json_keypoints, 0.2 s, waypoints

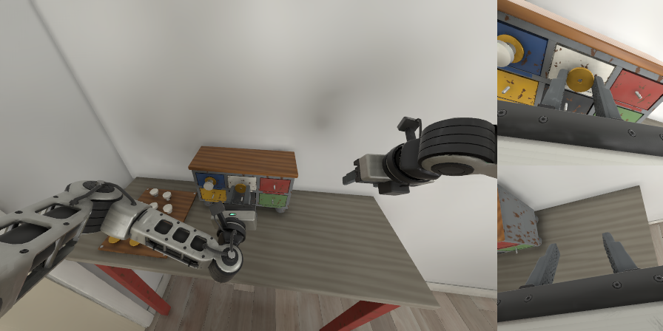R 472 -216 236, 56 2 -83, 5 -100 0, 62. L 477 95 147, 100 5 0, 5 -99 14, 36. Base. Camera 125 14 526, 78 12 -62, 16 -99 0
{"right": {"points": [403.8, -218.7, 334.8, 469.7, -174.6, 235.7, 473.5, -257.0, 235.9]}, "left": {"points": [356.7, 89.7, 147.2, 477.9, 67.5, 150.8, 475.2, 123.3, 143.0]}, "base": [0.0, 0.0, 0.000]}

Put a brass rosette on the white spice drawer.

{"right": {"points": [401.8, -219.0, 333.2, 469.2, -174.5, 235.3, 472.9, -256.9, 235.2]}, "left": {"points": [367.2, 90.6, 148.0, 488.2, 72.7, 150.9, 485.9, 119.8, 144.3]}}
